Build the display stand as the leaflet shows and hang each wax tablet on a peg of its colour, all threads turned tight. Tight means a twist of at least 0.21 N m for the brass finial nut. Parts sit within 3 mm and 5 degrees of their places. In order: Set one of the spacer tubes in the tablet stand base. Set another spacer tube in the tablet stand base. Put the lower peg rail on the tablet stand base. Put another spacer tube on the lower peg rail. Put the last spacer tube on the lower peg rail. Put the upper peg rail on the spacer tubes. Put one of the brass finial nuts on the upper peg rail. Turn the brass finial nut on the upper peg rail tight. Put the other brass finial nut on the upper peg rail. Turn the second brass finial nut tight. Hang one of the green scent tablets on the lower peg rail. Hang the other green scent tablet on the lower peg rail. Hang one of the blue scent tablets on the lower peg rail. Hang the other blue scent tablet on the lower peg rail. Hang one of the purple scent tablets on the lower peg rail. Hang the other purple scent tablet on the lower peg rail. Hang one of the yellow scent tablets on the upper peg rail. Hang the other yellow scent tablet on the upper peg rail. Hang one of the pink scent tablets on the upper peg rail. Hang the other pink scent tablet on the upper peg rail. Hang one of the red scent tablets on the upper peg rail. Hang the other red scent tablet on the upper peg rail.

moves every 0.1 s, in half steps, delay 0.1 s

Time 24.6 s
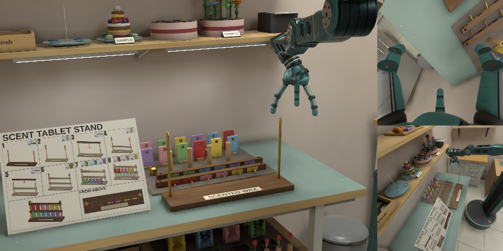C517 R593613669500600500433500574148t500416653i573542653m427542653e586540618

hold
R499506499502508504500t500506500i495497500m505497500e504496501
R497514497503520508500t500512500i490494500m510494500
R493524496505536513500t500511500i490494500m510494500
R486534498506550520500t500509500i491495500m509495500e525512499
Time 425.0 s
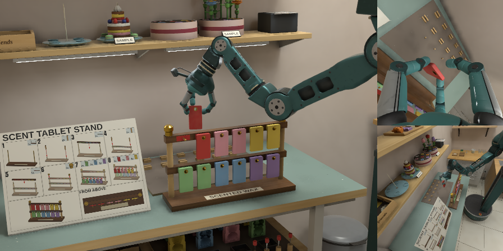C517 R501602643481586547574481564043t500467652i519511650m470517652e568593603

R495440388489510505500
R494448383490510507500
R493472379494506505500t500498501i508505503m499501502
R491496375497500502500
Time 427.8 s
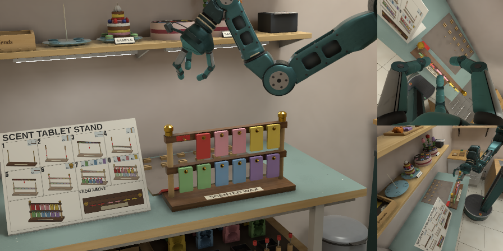C517 R498565599479587545577487562046t500469652i527516653m473516652e560567577

R500462500e500462500
R500466500e502464499
R500476500e506470498
R500488500
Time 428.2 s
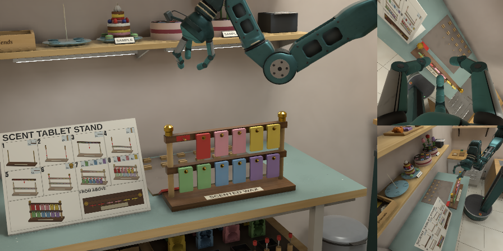C517 R498556599479587545577487562046t500469652i527516653m473516652e560559577

hold
hold
hold
hold
B500500499
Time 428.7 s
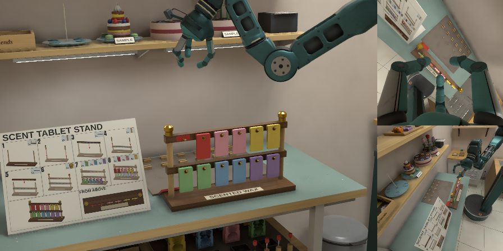C517 R498556599479587545577487562046t500469652i527516653m473516652e561557577

B499500495
B498500488
B497500480
B496500473
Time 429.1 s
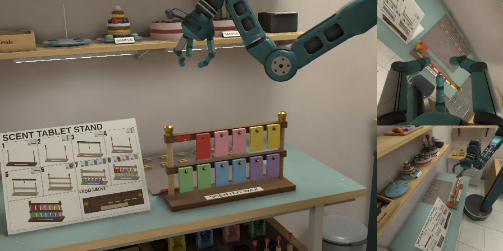C517 R499555601480587545579487560046t500469652i527516653m473516652e562557578

R501498502 B495500467
B495500460
B494500454
R501500501 B492500447
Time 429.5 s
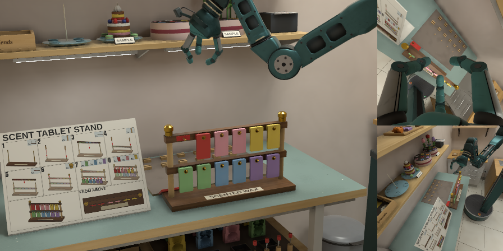C517 R507555613485587547585487551046t500469652i527516653m473516652e565557583

B491500442
R503500500 B491501436
B490501432
B489501429
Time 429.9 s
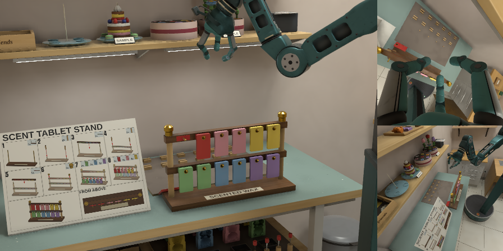C517 R522555632494587549593487535046t500469652i527516653m473516652e574557591

B489501426
R500498500 B489501422
B488501419
B488501418
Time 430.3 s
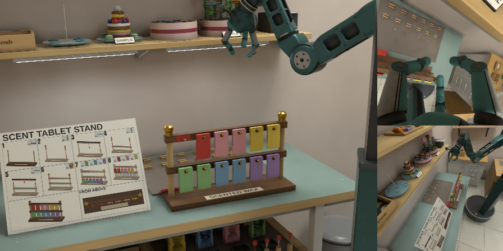C517 R546555650505587549598487513046t500469652i527516653m473516652e586557598

B488501417
B488501416
B488501417
R500500500 B488501418
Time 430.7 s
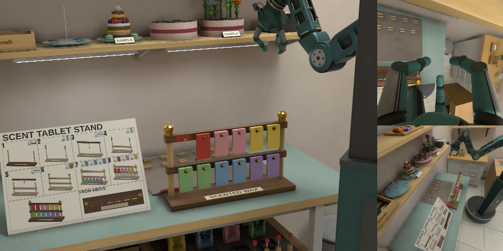C517 R576555664517587546598487488046t500469652i527516653m473516652e602557603

B488501420
B489501422
B489501425
B489501428
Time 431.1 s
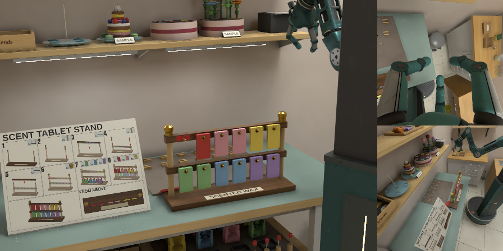C517 R607555669528587541592487464046t500469652i527516653m473516652e618557604

B490501432
B491501437
B492501442
B492501448
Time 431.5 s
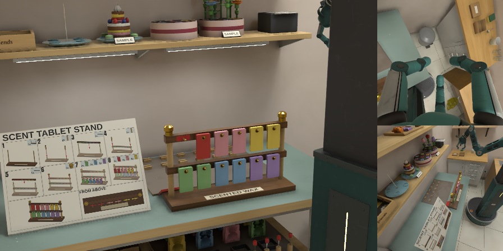C517 R633555668536587534583487446046t500469652i527516653m473516652e631557602

R498500501 B493501454
B494501460
B496501466
B497501473
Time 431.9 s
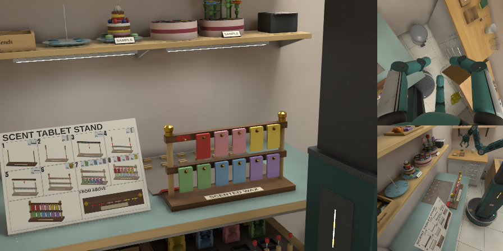C517 R650555664540587529575487435046t500469652i527516653m473516652e639557599

R500500500 B497501480
B498501488
R497500499
B496501503
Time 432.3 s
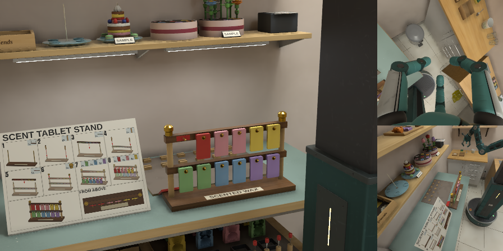C517 R656555662541587527572487432046t500469652i527516653m473516652e643557597

B489501511
B480500522
R490498499 B471500534
B462499544
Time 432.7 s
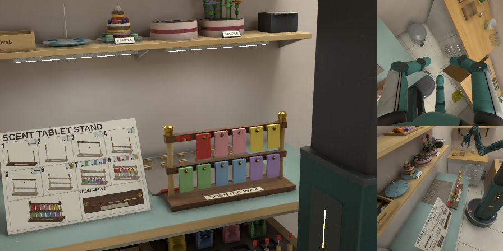C517 R647556661540587528574487434046t500469652i527516653m473516652e637557596

B455498552
B449497559
R497498497 B443496563
B438496568
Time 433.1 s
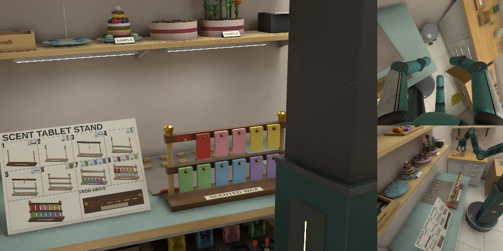C517 R606556656536587534583487446046t500469652i527516653m473516652e609557590

B435495570
B433495572
B430494573
B430494573
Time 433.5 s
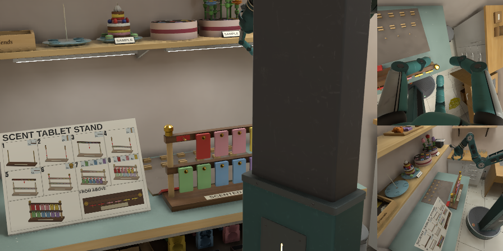C517 R551556638528587540592487464046t500469652i527516653m473516652e569557575

B431494570
B433494567
R504498498 B436495563
B441495558
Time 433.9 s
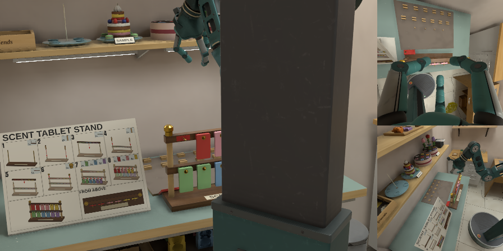C517 R499555607519587546598486485046t500469652i527516653m473516652e531557549

B446496552
B452496546
R505500503 B459497538
B467498531
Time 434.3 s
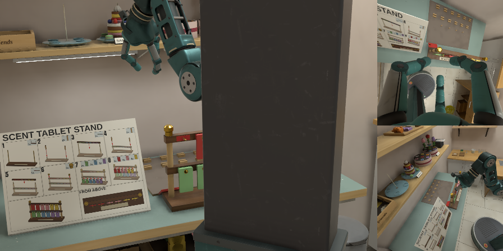C517 R466555576511587548599486502046t500469652i527516653m473516652e505557523

B475498522
R506502506 B483498514
R506502508 B492499506
B501499505
